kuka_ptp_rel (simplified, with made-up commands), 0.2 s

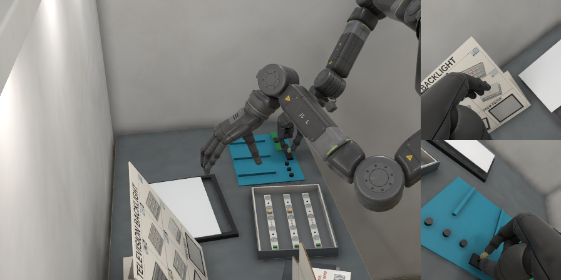R joints 37 84 -85 119 0 -35 89, 339 -376 842, 8 0 -100, 100 0 8, 0, tips 16 37 125, 16 59 125, 6 44 67, -10 41 60, -22 40 54. L joints 58 15 -47 94 26 -97 47, 553 64 1053, 0 0 -100, -100 0 0, 96, tips 15 12 123, 21 -106 124, 4 -106 125, -13 -107 122, -28 -104 102. Torso joints 382. Base. Camera 685 1439 1827, -5 -89 -46, -99 9 -5

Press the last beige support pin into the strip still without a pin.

R: PTP_REL {A1 -0.48, A2 -0.17, A3 -0.10, A4 -0.40, A5 -1.00, A6 0.24, A7 0.82}
R: GRIP(0.0)
